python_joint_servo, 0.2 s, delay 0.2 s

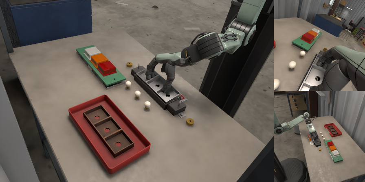R joints -1 -5 111 -42 -103 98, 453 -138 48, 19 -8 -98, -25 -97 3, 65, tips 19 13 149, 31 97 150, 8 98 149, -14 52 68. Torso joints 761. Base. Camera 1071 214 597, -61 -44 -65, -65 75 10
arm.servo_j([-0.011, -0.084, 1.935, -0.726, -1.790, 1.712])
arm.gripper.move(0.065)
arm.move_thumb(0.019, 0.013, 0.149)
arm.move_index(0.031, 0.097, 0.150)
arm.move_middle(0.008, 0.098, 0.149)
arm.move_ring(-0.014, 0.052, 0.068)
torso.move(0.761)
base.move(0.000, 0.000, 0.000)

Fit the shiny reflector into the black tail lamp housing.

arm.servo_j([-0.036, -0.142, 1.977, -0.754, -1.704, 1.808])
arm.gripper.move(0.047)
arm.move_thumb(0.020, 0.034, 0.146)
arm.move_index(0.030, 0.089, 0.149)
arm.move_middle(0.008, 0.089, 0.148)
